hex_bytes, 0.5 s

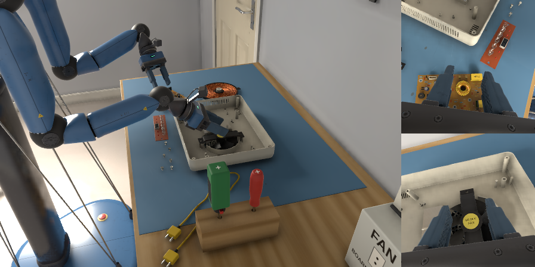R 47 613 916, 80 57 15, 19 0 -98, 54. L -174 594 1205, 36 72 -59, -86 1 -52, 45. Base. Camera 690, -2 57 82, 100 3 0

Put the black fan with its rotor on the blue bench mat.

7107FD89B8008008006BE800800800800800800862800800800
